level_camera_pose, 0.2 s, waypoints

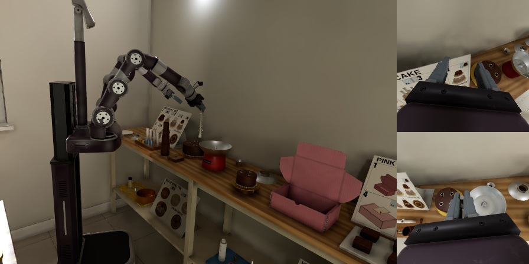R 36 184 1440, 52 61 60, 75 0 -66, 11. L -128 193 1823, 79 59 14, 18 -1 -98, 62. Base. Camera 543, 2 23 97, 100 -7 0
R509546610552561560575500434011 L468548706579559514518499402062 B500500500

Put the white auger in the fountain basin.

R522546607560560553566500425000
